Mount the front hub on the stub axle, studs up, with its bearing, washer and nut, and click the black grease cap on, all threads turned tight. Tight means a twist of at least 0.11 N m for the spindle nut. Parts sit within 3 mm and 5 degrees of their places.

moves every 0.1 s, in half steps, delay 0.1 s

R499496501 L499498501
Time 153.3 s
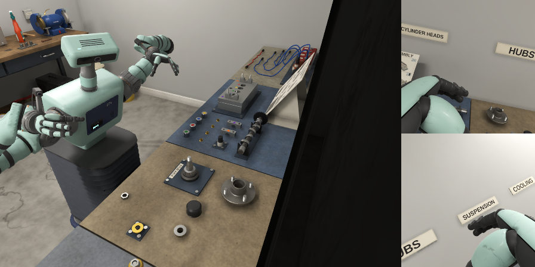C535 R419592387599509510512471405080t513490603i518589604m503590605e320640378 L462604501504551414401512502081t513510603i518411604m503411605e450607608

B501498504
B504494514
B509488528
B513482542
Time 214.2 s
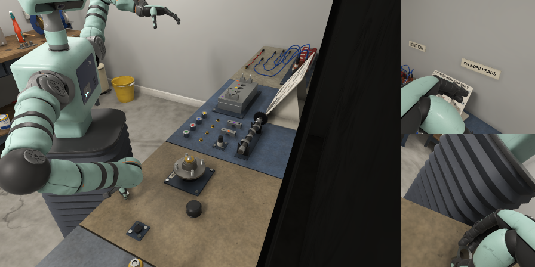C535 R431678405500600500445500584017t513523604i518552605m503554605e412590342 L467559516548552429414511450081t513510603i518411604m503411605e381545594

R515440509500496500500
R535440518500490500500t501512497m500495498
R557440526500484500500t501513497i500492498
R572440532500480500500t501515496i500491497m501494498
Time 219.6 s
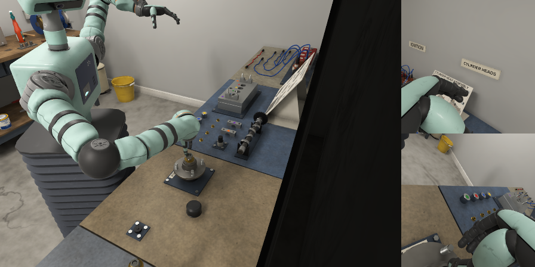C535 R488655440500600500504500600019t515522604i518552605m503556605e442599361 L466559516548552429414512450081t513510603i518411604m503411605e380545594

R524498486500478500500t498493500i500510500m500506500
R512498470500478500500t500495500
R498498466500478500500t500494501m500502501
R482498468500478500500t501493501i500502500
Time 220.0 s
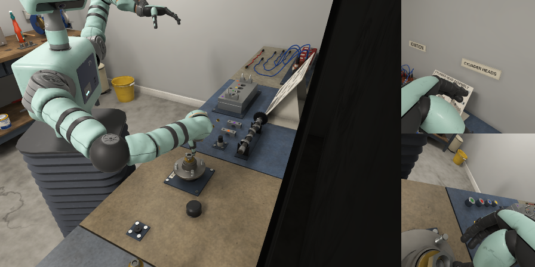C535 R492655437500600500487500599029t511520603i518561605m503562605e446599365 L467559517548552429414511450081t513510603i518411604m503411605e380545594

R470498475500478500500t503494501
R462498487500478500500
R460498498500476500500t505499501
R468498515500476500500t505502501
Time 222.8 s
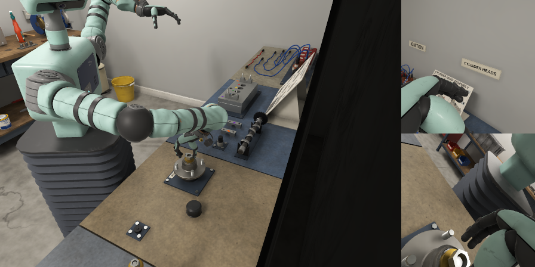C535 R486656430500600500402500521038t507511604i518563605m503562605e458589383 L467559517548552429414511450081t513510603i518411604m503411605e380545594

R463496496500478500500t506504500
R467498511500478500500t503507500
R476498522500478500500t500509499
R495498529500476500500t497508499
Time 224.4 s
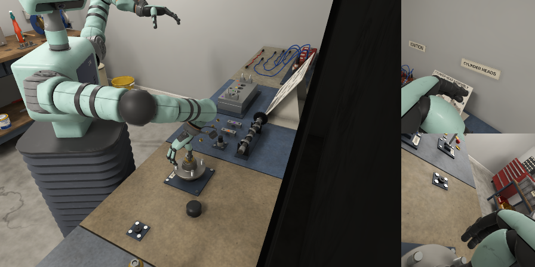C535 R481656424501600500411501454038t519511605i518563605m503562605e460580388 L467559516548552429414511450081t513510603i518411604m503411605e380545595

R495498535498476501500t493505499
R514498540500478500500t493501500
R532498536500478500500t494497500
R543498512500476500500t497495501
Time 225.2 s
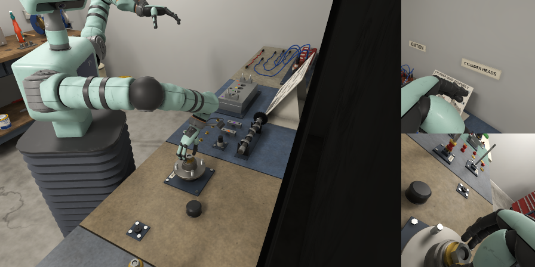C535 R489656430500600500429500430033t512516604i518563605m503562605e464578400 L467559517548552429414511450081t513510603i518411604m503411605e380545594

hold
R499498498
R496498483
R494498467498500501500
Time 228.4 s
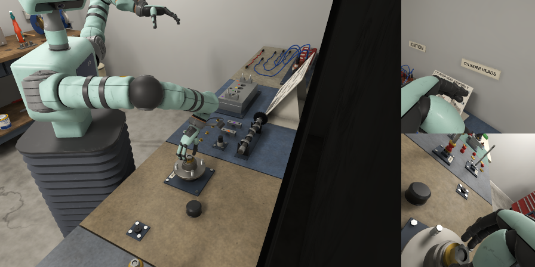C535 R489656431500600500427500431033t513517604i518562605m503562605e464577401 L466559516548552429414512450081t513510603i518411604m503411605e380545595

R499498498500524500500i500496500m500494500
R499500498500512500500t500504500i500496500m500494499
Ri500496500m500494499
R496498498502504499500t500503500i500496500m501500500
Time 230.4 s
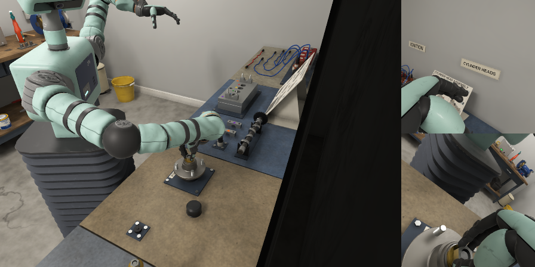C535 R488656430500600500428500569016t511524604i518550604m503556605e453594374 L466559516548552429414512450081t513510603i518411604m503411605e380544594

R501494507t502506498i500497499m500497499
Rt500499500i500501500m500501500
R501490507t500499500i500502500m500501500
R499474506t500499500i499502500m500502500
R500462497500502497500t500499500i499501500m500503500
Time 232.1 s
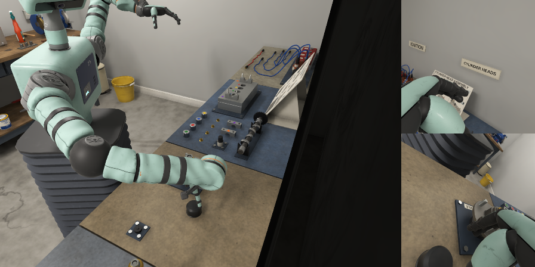C535 R494663390500600500459500591080t513490603i518587605m503589605e439594358 L467559516548552429414511450081t513510603i518411604m503411605e380544594

hold
hold
hold
hold
R500496503
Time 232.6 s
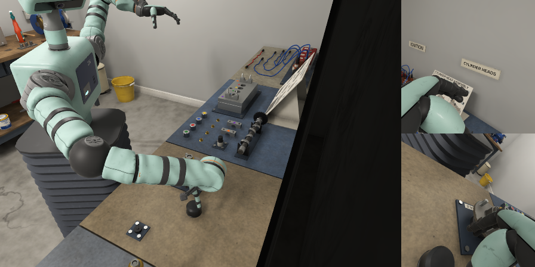C535 R494663390500600501459500591080t513490603i518586605m503589605e439595358 L467559516548552429414512450081t513510603i518411604m503411605e380544594

R500496503
hold
hold
R497518500t500505501i500496500m500495500
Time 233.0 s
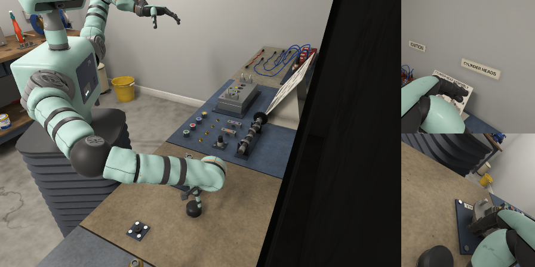C535 R494663391500600500459500591080t513490603i518586605m503589605e439595358 L467559516548552429414511450081t513510603i518411604m503411605e380544594

R497538500t500511501i500491500m500489500
R497548500498500501500t500508501m500489500
R497548500t500505500m500495500
R497542500t500504500m500497500
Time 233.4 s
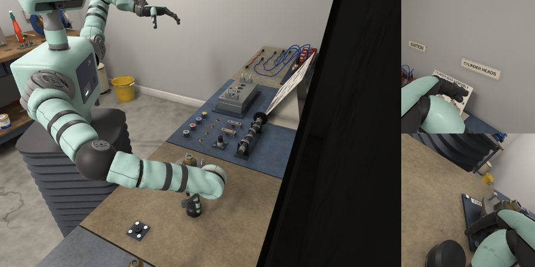C535 R494672390500600500459500591066t513499605i517576606m503579605e440599360 L467559516548552429414511450081t513510603i518411604m503411605e380544594

R497530500499500498500t500507501i500499500m500498500
R497514502t500502500i500501500
hold
Ri500501500
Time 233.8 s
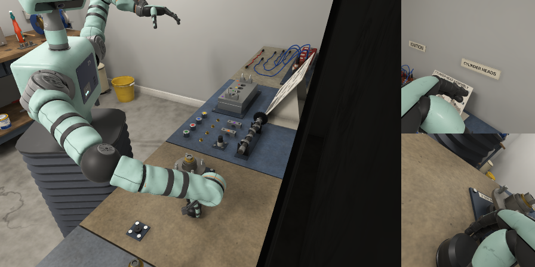C535 R494678390500600500459500591061t513503605i518576606m503577605e441603362 L467559516548552429414511450081t513510603i518411604m503411605e380544594

hold
Rt500502500i500498500m500497500
Rt500505500i500496500m500495500
Ri500496500m500495500
Rt500504500i500496500m500495500
Rt500504500i500496500m500495500
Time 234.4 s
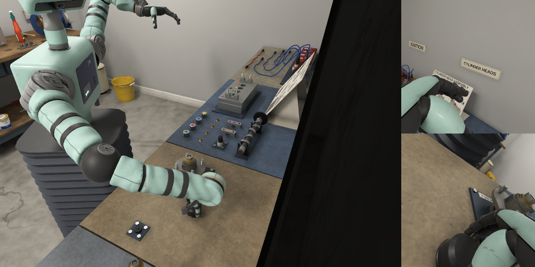C535 R494678390500600500459500591055t513506605i518574605m503572605e441603362 L467559516548552429414511450081t513510603i518411604m503411605e380544594

Rt500504500i500496500m500495500
Rt500504500i500496500m500495500
Rt500499500i500495500m500500499
Rt499500500i501500500m500499500
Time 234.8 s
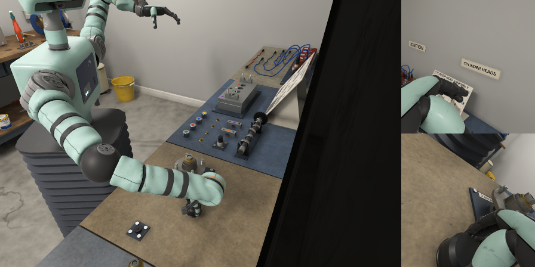C535 R494678390500600500459500591048t513508605i517570605m503568606e441603362 L467559516548552429414511450081t513510603i518411604m503411605e380544594

Rt501523496i500487498m500492498
Rt504545485i499473493m501484496
Rt507556472i499463486m501479493
R497494500i499463486m501478493
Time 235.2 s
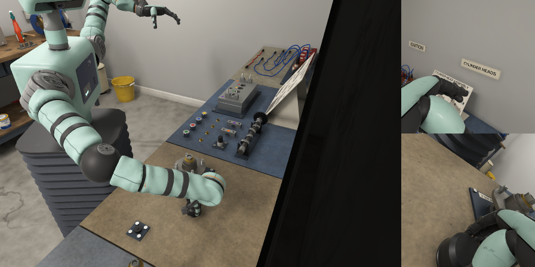C535 R494678390500600500459500591045t513510604i518568605m503567605e441603362 L467559516548552429414511450081t513510603i518411604m503411605e380544594

R497478500t507555470i499460484m501475492
R498460501
R498444507500498500500
R497434515500496500500
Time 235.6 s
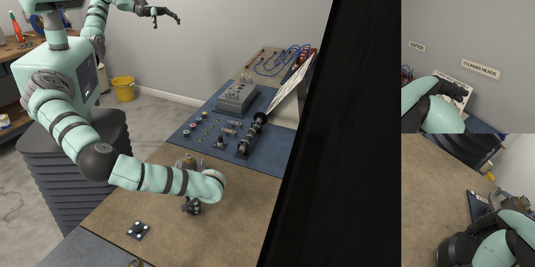C535 R494674390500600499459501591043t513511605i519567605m504567605e441601360 L467559516548552429414511450081t513510603i518411604m503411605e380544594

R493426533500492500500
R491420553500486500500
R488420566501482502500
R489424573501480502500
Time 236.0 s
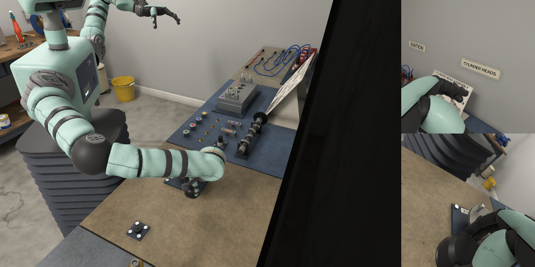C535 R493659397501600499453501588043t513511605i520567605m504567605e440592359 L467559516548552429414512450081t513510603i518411604m503411605e380544594

R487442587501476502500
R485466596500474500500
R486484595500476500500
R488494584501480502500
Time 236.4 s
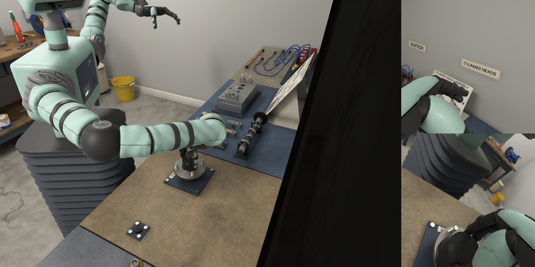C535 R490647416500600499438501579043t513511605i520567605m504567605e446588364 L467559516548552429414511450081t513510603i518411604m503411605e380544594

R490498562501484502500t508555469i497461484
R491500540502490499500
R495498519502496499500
hold
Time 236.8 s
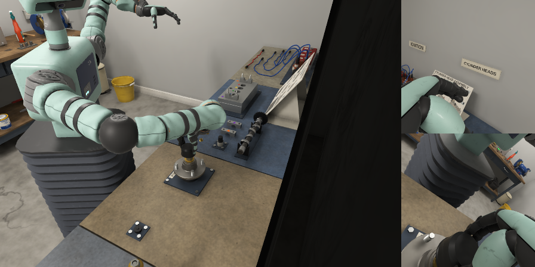C535 R489646430500600499429501570043t513511604i519567605m504567605e452589372 L467559517548552429414511450081t513510603i518411604m503411605e380544594

hold
hold
hold
hold
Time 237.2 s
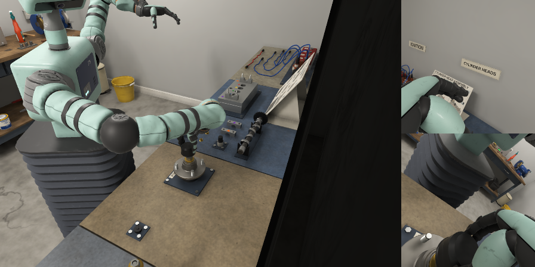C535 R488646431500600500429500570043t514511605i519567605m504567605e452589372 L467559516548552429414511450081t513510603i518411604m503411605e380544594

hold
hold
R496498498
hold
R497496500
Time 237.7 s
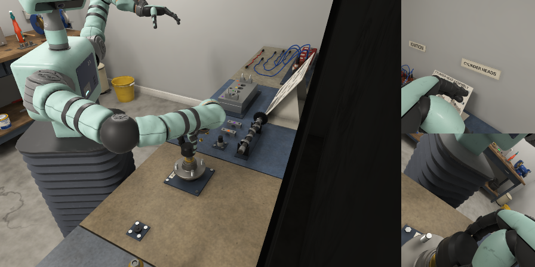C535 R488647431500600500429500570043t514511605i519567605m504566605e452589372 L467559516548552429414511450081t513510603i518411604m503411605e380544594

hold
R498506501
R501526502502498499500
R501536502503498498500
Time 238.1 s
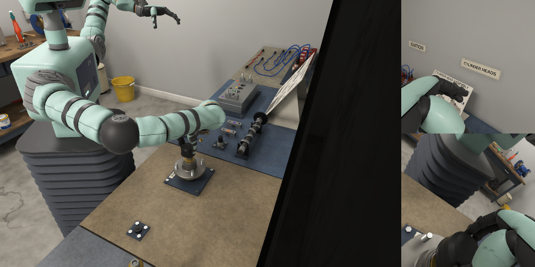C535 R489648431500600500429500570043t514511605i519567605m504566605e452590372 L467559516548552429414511450081t513510603i518411604m503411605e380544594

R500536500503500498500
R500528500
R499518498
R499512498
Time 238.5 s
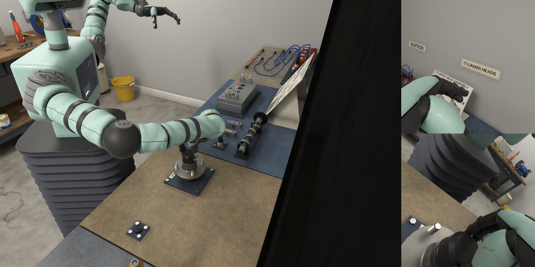C535 R489656431501600502428500570043t514511605i519567605m504566605e452594373 L467559516548552429414511450081t513510603i518411604m503411605e380544594

R497512500
R497512500
R497514500 L497498500
R497520500
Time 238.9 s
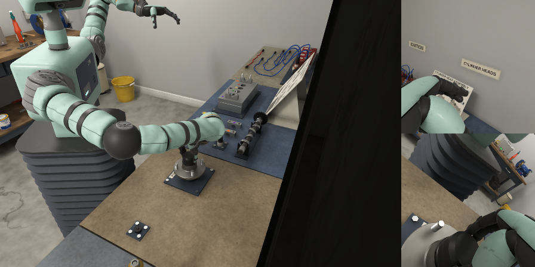C535 R489658431501600502428500570043t514511604i519567605m504566605e452595374 L466559516548552429414512450081t513510603i518411604m503411605e380544594

R497524500
R499526498
Rt506556469m500478492
hold
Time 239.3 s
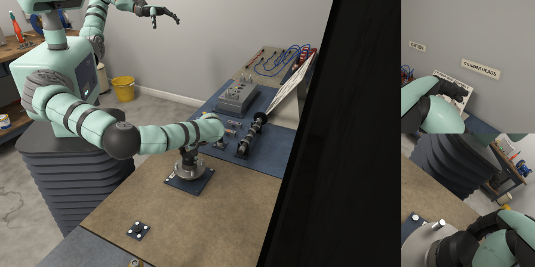C535 R489659432502600502428500570043t514510604i519566605m504565605e453596374 L466559517548552429414512450081t513510603i518411604m503411605e380544594

hold
R499512498
R499502498
R499496498
R499490498
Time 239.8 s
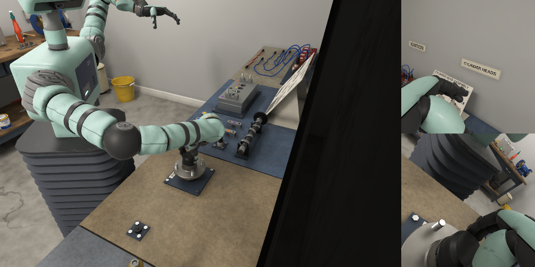C535 R489659432501600502428500570043t514510604i519566605m504565605e453596374 L467559516548552429414511450081t513510603i518411604m503411605e380544594

R499488498
hold
R497490500
hold
Rt505546482i498470491m500483495
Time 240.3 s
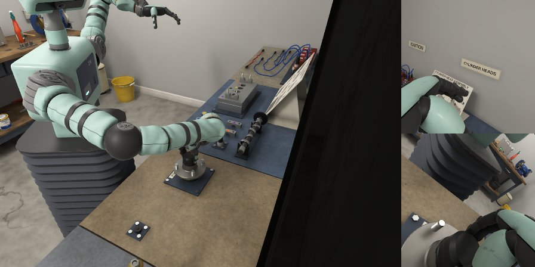C535 R489658431501600502428500570043t513510604i519566605m504565605e452596374 L467559516548552429414511450081t513510603i518411604m503411605e380545594

R497492500t501517498i499489499m500494499
Rt500499500i500501500m500501500
Rt500499500i501501500
R497492500t500499500i501501500m501501500
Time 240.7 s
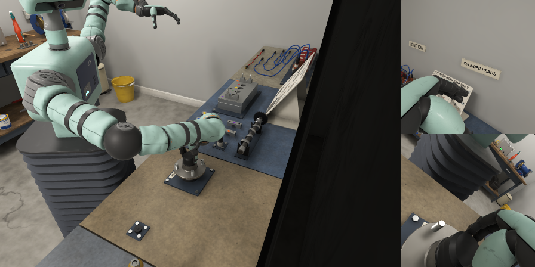C535 R489658431501600502428500570047t513508605i518568605m503567605e452596374 L467559516548552429414511450081t513510603i518411604m503411605e380545595

R497494500t500499500i500502500m500502500
R497492500t500495500i500505500m500505500
R497480500t500491499i499510500m500511500
R497466500t500488499i499514500m500515500
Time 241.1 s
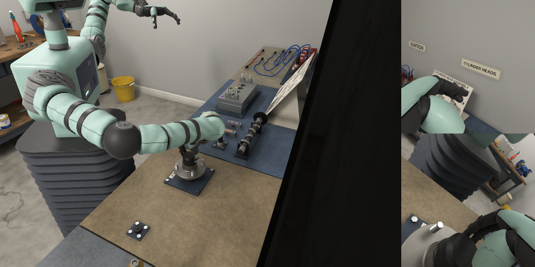C535 R489657431501600501428500570054t513504605i519572606m503571605e452595373 L467559516548552429414511450081t513510603i518411604m503411605e380544594

R497456500t500492500i499510500m500511500
R494448499i500504499
R488434497
R482424497t500501500
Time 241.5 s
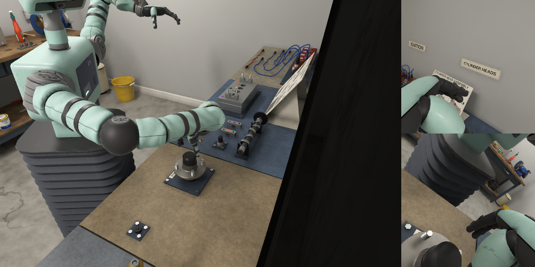C535 R488646431502600501428500570076t513494604i518583605m503583605e452590372 L467559516548552429414511450081t513510603i518411604m503411605e380544594

R479424496
R482430497
R486446498
R490464497
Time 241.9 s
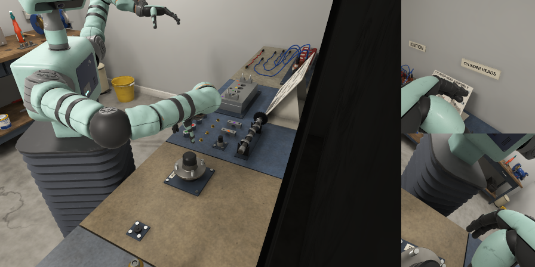C535 R485631431502600501428500570075t513496604i518583605m503584605e449582368 L466559516548552429414511450081t513510603i518411604m503411605e380544594

R494480499
R497492500
hold
hold
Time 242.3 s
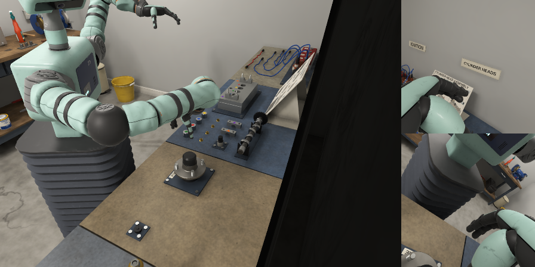C535 R484628430501600501428500570075t513496604i518583605m503584605e449580367 L467559516548552429414511450081t513510603i518411604m503411605e380544594

hold
hold
hold
hold
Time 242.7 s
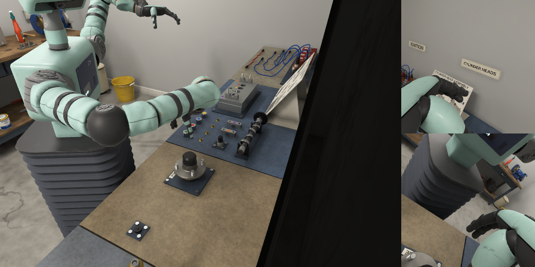C535 R484628430501600501428500570075t513496604i518583605m503584605e449580367 L467559516548552429414511450081t513510603i518411604m503411605e380544594

hold
hold
hold
hold
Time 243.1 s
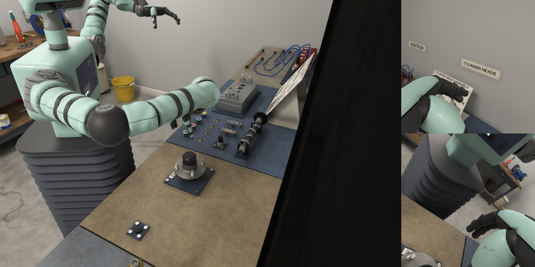C535 R484628430501600501428500570075t513496604i518583605m503584605e449580367 L467559516548552429414511450081t513510603i518411604m503411605e380544594

done
